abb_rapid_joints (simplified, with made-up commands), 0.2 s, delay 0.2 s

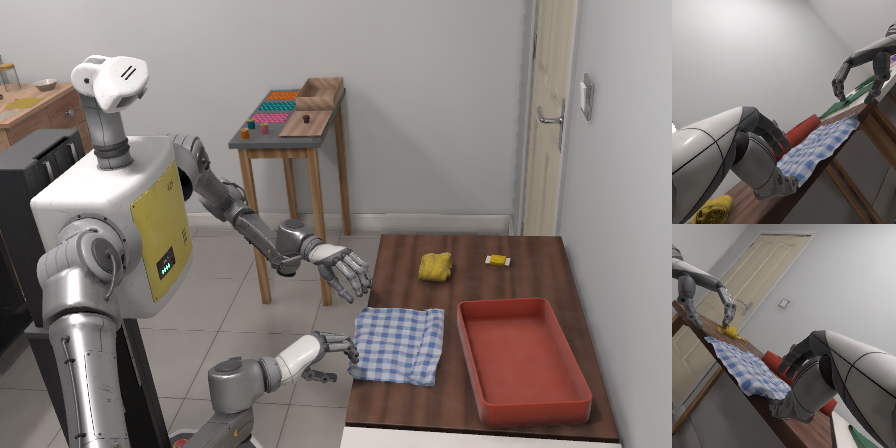R joints 28 59 -81 127 -61 -45 108, 463 -78 824, 58 42 -70, 57 42 71, 41, tips 14 22 134, 25 79 135, 7 80 135, -11 80 132. L joints -9 52 -35 127 -42 -11 77, 463 165 824, 57 -42 -71, -57 42 -71, 41, tips 14 -22 134, 25 -80 136, 6 -79 135, -11 -80 131. Torso joints 650. Base. Camera 670 -1062 1681, -17 86 -47, 99 15 -8
T_ROB_R: MoveAbsJ [28.3,59.5,-81.0,126.7,-60.8,-44.7,107.9], v10, fine, tool0;
T_ROB_R: g_MoveTo 41.2;
T_ROB_R: Set_thumb [13.9,22.2,134.4];
T_ROB_R: Set_index [24.9,79.3,135.5];
T_ROB_R: Set_middle [6.8,79.8,135.3];
T_ROB_R: Set_ring [-11.1,80.3,131.5];
T_ROB_L: MoveAbsJ [-8.9,51.7,-35.4,126.7,-42.2,-10.8,76.7], v10, fine, tool0;
T_ROB_L: g_MoveTo 41.3;
T_ROB_L: Set_thumb [13.9,-22.0,134.0];
T_ROB_L: Set_index [24.9,-79.7,135.5];
T_ROB_L: Set_middle [6.3,-79.4,135.4];
T_ROB_L: Set_ring [-11.4,-80.1,131.1];
Set_torso [650.0];
Set_base [0.0,0.0,0.0];

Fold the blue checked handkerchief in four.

T_ROB_R: MoveAbsJ [29.3,58.2,-81.0,124.6,-58.7,-43.6,107.4], v50, fine, tool0;
T_ROB_R: g_MoveTo 41.0;
T_ROB_R: Set_thumb [14.0,22.0,134.5];
T_ROB_R: Set_index [24.8,79.3,135.4];
T_ROB_R: Set_middle [6.7,79.1,135.4];
T_ROB_R: Set_ring [-11.1,80.5,131.6];
T_ROB_L: MoveAbsJ [-6.9,51.7,-37.3,125.1,-41.5,-11.6,76.6], v40, fine, tool0;
T_ROB_L: Set_thumb [14.3,-21.8,134.0];
T_ROB_L: Set_index [24.7,-79.2,135.0];
T_ROB_L: Set_middle [6.3,-80.2,135.3];
T_ROB_L: Set_ring [-11.4,-80.2,131.1];
Set_base [0.0,-0.1,0.0];
